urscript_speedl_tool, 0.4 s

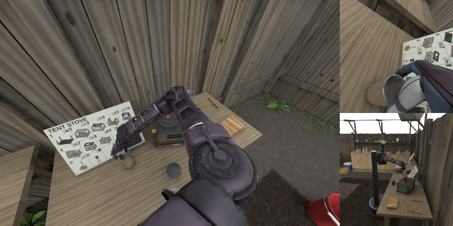R -247 599 256, 19 98 2, -97 19 -11, 79, tips 13 -6 105, 19 85 105, 6 85 105, -8 34 56, -17 33 50. Base. Head -52 46. Camera 1434, 0 72 69, 100 0 0

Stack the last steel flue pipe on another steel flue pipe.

speedl(in_tool([0.001, 0.001, 0.008, 0.00, 0.00, 0.00]), a=5)
rq_move(6)
set_thumb([0.000, 0.000, 0.000])
set_index([0.000, 0.000, 0.000])
set_middle([0.000, 0.000, 0.000])
set_ring([0.000, 0.000, 0.000])
set_little([0.000, 0.000, 0.000])
set_base([0.000, 0.000, 0.000])
set_head([0.00, 0.00])
